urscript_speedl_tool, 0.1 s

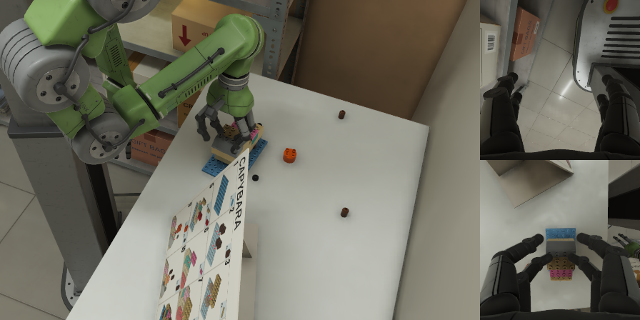R 21 875 740, -6 99 -12, -88 0 47, 51, tips 18 -33 147, 18 34 147, -18 20 146, -18 -21 147. L -289 1291 1083, -9 99 12, 8 13 -99, 126, tips 18 74 147, 18 -74 147, -18 -74 147, -18 74 147. Base. Camera 1815, 5 79 61, 100 -6 0

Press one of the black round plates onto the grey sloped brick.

speedl(in_tool([-0.002, -0.081, -0.110, 0.12, 0.01, -0.84]), a=5) # right
rq_move(195) # right
set_thumb([0.000, 0.031, 0.000]) # right
set_index([0.000, -0.031, 0.000]) # right
set_middle([0.000, 0.000, 0.000]) # right
set_ring([0.000, 0.000, 0.000]) # right
speedl(in_tool([0.000, 0.000, 0.000, 0.00, 0.00, 0.00]), a=5) # left
rq_move(0) # left
set_thumb([0.000, 0.000, 0.000]) # left
set_index([0.000, 0.000, 0.000]) # left
set_middle([0.000, 0.000, 0.000]) # left
set_ring([0.000, 0.000, 0.000]) # left
set_base([0.000, 0.000, 0.00])
